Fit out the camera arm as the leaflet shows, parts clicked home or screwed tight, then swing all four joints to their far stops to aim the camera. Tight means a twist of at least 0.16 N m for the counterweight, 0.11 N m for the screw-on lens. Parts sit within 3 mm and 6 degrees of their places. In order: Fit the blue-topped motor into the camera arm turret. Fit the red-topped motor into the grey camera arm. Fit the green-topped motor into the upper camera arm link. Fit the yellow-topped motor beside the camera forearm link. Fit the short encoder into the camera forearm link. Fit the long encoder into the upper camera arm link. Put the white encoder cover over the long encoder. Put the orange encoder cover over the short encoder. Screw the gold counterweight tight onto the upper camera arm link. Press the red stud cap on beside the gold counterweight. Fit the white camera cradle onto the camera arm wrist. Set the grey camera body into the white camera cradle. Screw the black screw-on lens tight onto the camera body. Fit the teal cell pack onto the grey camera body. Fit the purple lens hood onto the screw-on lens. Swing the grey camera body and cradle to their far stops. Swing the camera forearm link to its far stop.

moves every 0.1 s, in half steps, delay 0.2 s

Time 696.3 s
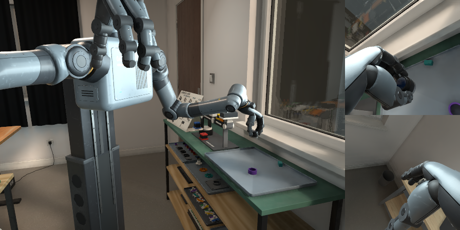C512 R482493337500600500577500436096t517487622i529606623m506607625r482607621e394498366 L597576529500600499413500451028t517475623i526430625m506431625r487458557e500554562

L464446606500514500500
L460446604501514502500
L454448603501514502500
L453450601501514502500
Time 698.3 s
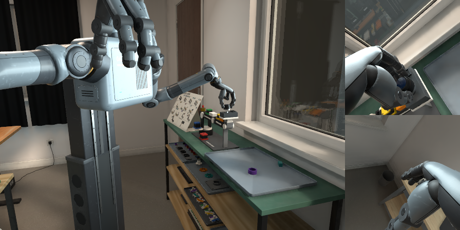C512 R482493337500600500577500436096t517487622i529606623m506607625r482607621e394498366 L576555583500600500403500475028t517475623i526430625m506431625r487458557e469542582

L498514501
L500508500
hold
L500506500
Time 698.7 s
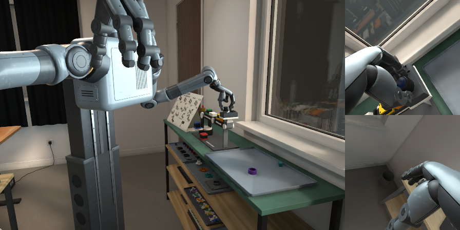C512 R482493337500600500577500436096t517487622i529606623m506607625r482607621e394498366 L576558584500600500403501475028t516475623i526430625m506431624r487458557e467543581

hold
L500506500498504501500
L499504498498520501500
L499504498501538502500e488478520
L498504497501552502500
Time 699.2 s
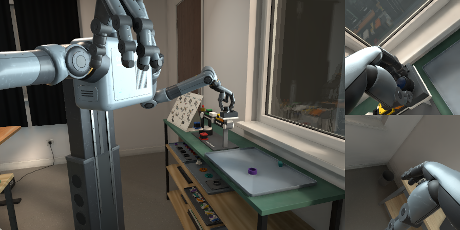C512 R481493337500600500577500436096t517487622i529606623m506607625r482607621e394498366 L576558584501600500403501476028t516475623i526430625m506431624r487458557e467543581

L496504498498560501500
L496506498498560501500
L496506498498552501500t504483496m500509497r500499499
L498506497500532503500
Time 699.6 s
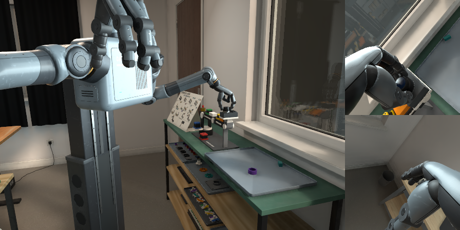C512 R482493337500600500577500436096t517487622i529606623m506607625r482607621e394498366 L576558584501600501401501510028t516475623i526430625m506431624r487458557e466537585

hold
hold
L498504497498502501500t503487497i499508498m500506498
L498502497t501496499i500503499m500502499
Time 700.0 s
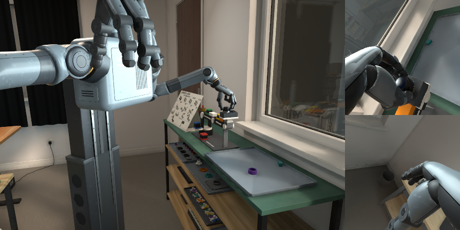C512 R482493338500600500577500436096t517487622i529606623m506607625r482607621e394498366 L576558584501600501406501534028t516475623i526430625m506431624r486457556e467534588

Lt500501500i500499500m500499500
Lt500501500i500499500m500499500
Lt500502500i500498500m500498500
L498502494t500502500i500498500m500498500
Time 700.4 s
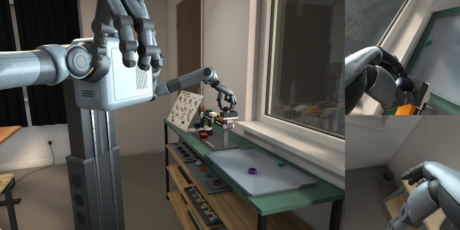C512 R482493337500600500577500436096t517487622i529606623m506607625r482607621e394498366 L576558584501600500406501535030t516476623i526430625m506430624r486457556e467534588

L499502483t500506500i501495500m500495500r500501502
L505502465t500511500i501490500m500488500r500501505
L529500446t501515500i501486500m500484500r500501505
L551500442t501515500i501486500m500486500r500501505
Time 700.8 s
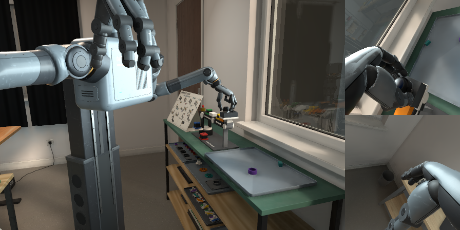C512 R482493337500600500577500436096t517487622i529606623m506607625r482607621e394498366 L575559582500600500406500535035t516479623i526427625m506427624r486457556e467534588

L554500478r500501505
L541502519t500505500m500497500r500501505
L509500531
L483498527
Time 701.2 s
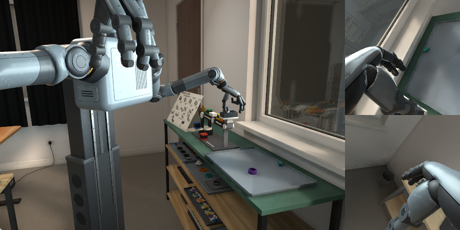C512 R482493337500600500577500436096t517487622i529606623m506607625r482607621e394498366 L584559573500600500406500535067t517495624i527411625m506411624r487459563e476535588

L475500530t494502500r500500501
L483502537t493504499
R502496506 L497502544t491504499
L504502540t490500499
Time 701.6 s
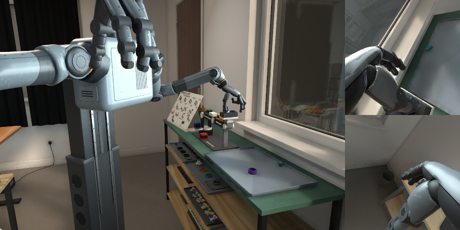C512 R481493337500600500577500436096t517487622i529606623m506607625r482607621e394498366 L583559577500600500406500535067t523493624i528410625m506410624r487459566e475535588

L485500510t491496500
R503502500 L463500473t494496500
L485498440t501498501
R492502493 L527498428t504499501
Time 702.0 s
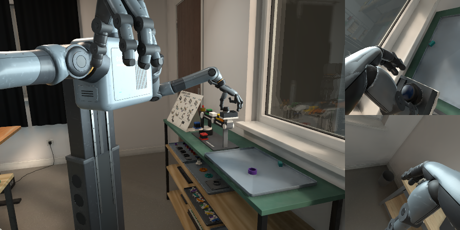C512 R482493338500600500577500436096t517487622i529606623m506607625r482607621e394498366 L581559583500600500406501535072t514499623i528410625m506410624r487459567e472534589

L549500468
L543504519
L515504534
R501498504 L482500529
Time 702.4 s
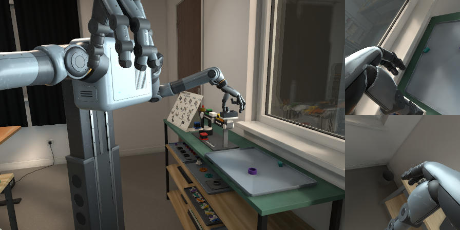C512 R481493337500600500577500436096t517487622i529606623m506607625r482607621e394498366 L583559572500600501406500535070t516497624i528410625m506410624r487459567e476535588

R497498502 L471500531t495501499
L480502536t492504499
L498502545t491504498
L505502542t490501499
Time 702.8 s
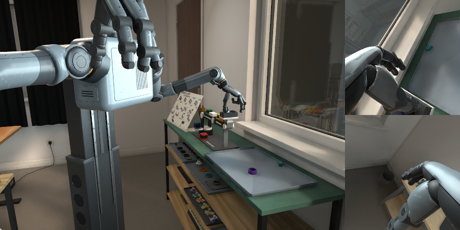C512 R481493337500600500577500436096t517487622i529606623m506607625r482607621e394498366 L583559577500600500406500535067t523493624i528410625m506410624r487459567e475535588

L486500511t491496499
L462500474t495496500
L484498441t501498501
R492502493 L527498428t504499501
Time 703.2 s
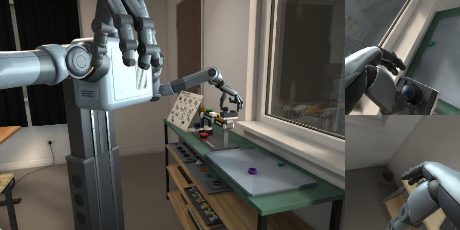C512 R482493338500600500577500436096t517487622i529606623m506607625r482607621e394498366 L581559583500600500406501535072t514499623i528410625m506410624r487459567e473534589

L549498466
R504500502 L545504518
R505498506 L515504534t501500500
L482500529
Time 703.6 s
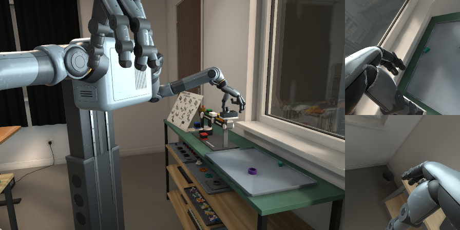C512 R481493337500600500577500436096t517487622i529606623m506607625r482607621e394498366 L583559572500600501406500535070t515497624i528410625m506410624r487459567e476535588

R497498502 L471500531
L480502536t493504499
R502498506 L497502544t491505499
L505502542t490501499
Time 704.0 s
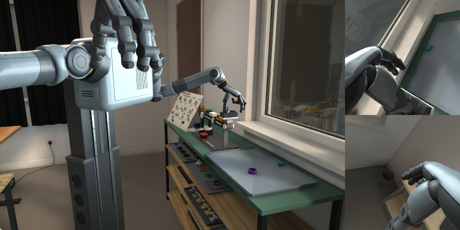C512 R481493337500600500577500436096t517487622i529606623m506607625r482607621e394498366 L583559577500600500406500535066t523493624i528410625m506410624r487459567e475535588

L486502514t490497500
R503500500 L462500474t494496500
L485498440t500497501
L527496428t504498501
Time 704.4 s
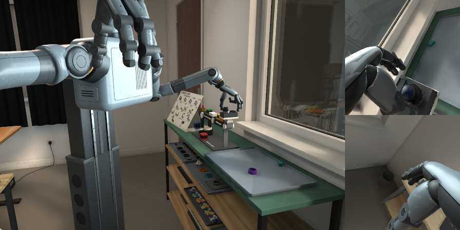C512 R482493338500600500577500436096t517487622i529606623m506607625r482607621e394498366 L581559583500600500406501535072t514499623i528410625m506410624r487459567e473534589

R498500497 L549498466
L547504517t503500500
L528504529
R502498506 L507500518
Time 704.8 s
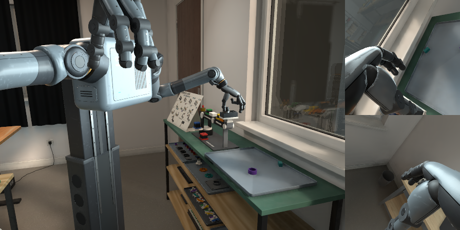C512 R481493337500600500577500436096t517487622i529606623m506607625r482607621e394498366 L583559572500600501406500535070t515496624i528410625m506410624r487459567e476536588

hold
Lt494502499
R500498503 L496502508t493503499
L487502513t493504499
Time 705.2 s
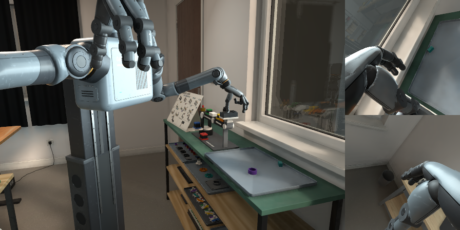C512 R481493337500600500577500436096t517487622i529606623m506607625r482607621e394498366 L587559575500600500406500535067t521494624i528410625m506410624r487459567e479535588

L475502520t492505499
L472502530t491507499
L478502540t490509499
R501496507 L495502548t488509499
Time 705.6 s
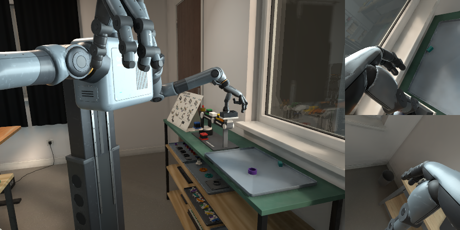C512 R482493337500600500577500436096t517487622i529606623m506607625r482607621e394498366 L585559575500600500406500535065t521491624i528410625m506410624r487459567e476535588

L507502543t488503499
R507498505 L486502511t493498499
L460502473t502496500
R494502492 L484498436t506496501
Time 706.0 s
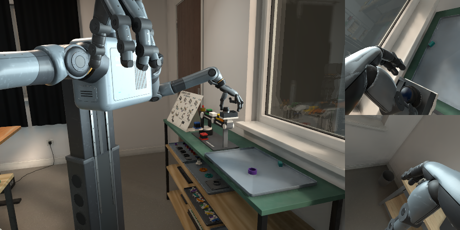C512 R481493338500600500577500436096t517487622i529606623m506607625r482607621e394498366 L582559584501600500406501534075t511502623i528410625m506410624r487459567e474534589

R489502493 L527496425t507497501
L548498467
L543504519
L516504536
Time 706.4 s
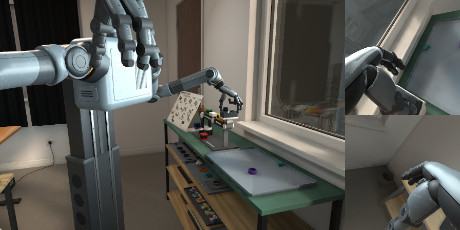C512 R481493337500600500577500436096t517487622i529606623m506607625r482607621e394498366 L581559573501600500406501535071t515498623i528410625m506410624r487459567e473536587

R502498506 L482500529t500499500
L472500530t495500500
L480502536t492504500
L497502544
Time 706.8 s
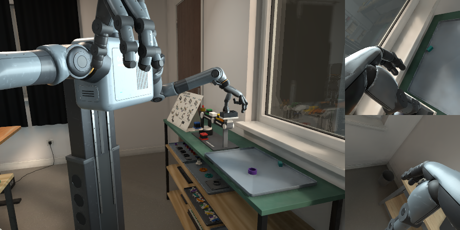C512 R482493337500600500577500436096t517487622i529606623m506607625r482607621e394498366 L585559576500600500406500535067t523493624i528410625m506410624r487459567e477535588

R506496508 L505502542t490501499
L486502514t490496499
R503500500 L462502474t494495500
L485498440t500497500
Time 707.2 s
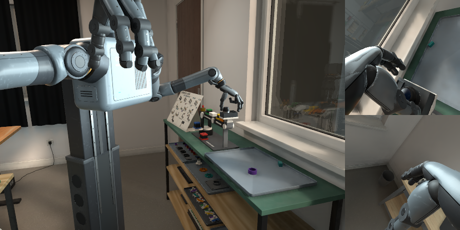C512 R481493337500600500577500436096t517487622i529606623m506607625r482607621e394498366 L582559583501600500406501534074t517501623i528410625m506410624r487459567e474535589

L527496428t504499501
R498500497 L549498466
L544504516t503500500
L515504534
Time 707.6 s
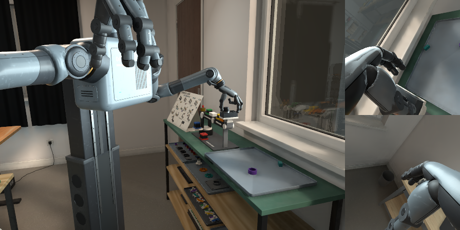C512 R481493337500600500577500436096t517487622i529606623m506607625r482607621e394498366 L580559573501600500406501535070t513496623i528410625m506410624r487459567e473536587

R501498504 L482500529
L472500532t495502500
L480502536t493506500
R502498506 L497502544t491506499
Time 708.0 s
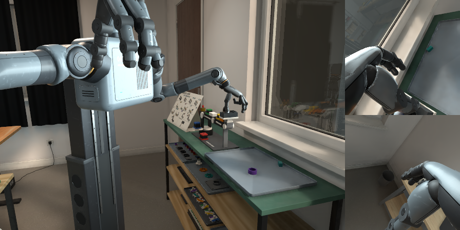C512 R482493337500600500577500436096t517487622i529606623m506607625r482607621e394498366 L585559576500600500406500535065t522492624i528410625m506410624r487459567e477535588

L505502542t490503499
L484502515t490497499
R503500500 L462502474t494496500
L485498440t501497500
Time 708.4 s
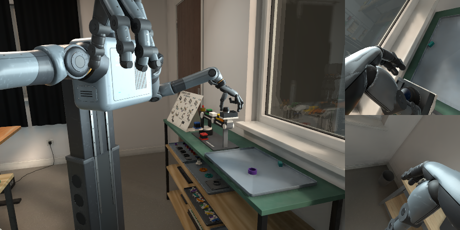C512 R481493337500600500577500436096t517487622i529606623m506607625r482607621e394498366 L582559583501600500406501534075t517501623i528410625m506410624r487459567e474535588

R489502493 L528496426t504498501
L549498466
L544504516
L513504536t501500500
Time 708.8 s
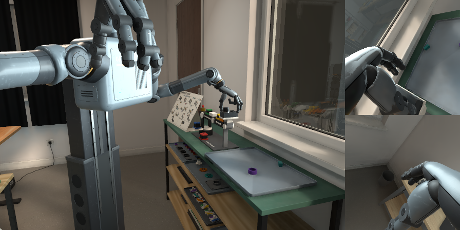C512 R481493337500600500577500436096t517487622i529606623m506607625r482607621e394498366 L581559573501600500406501535071t514497623i528410625m506410624r487459567e473536587

R502498506 L482500529
R497498502 L474500531
L480502536t493504499
R502496506 L495502545t491505499
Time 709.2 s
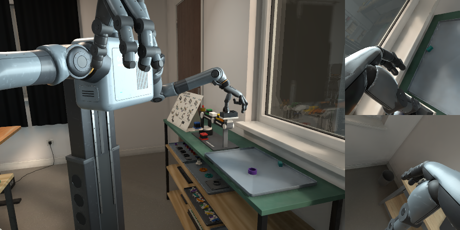C512 R482493337500600500577500436096t517487622i529606623m506607625r482607621e393498366 L585559576500600500406500535066t522493624i528410625m506410624r487459567e477535588

L504502543
L486500514t490497500
R503500500 L460500476t494496500
L470498450t500497500
